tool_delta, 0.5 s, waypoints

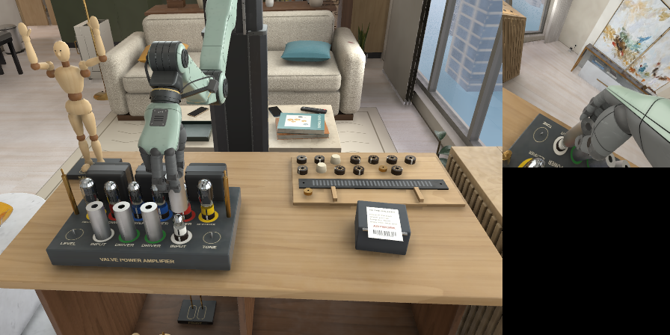R -186 475 714, 1 100 0, -15 0 -99, 29, tips 20 32 148, 30 80 150, 7 80 150, -14 52 68. Base. Camera 703, -2 53 85, 100 4 0

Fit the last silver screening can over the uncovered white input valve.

R493503511499499501485t505545480i497475492m500476490r500500500 B500500500
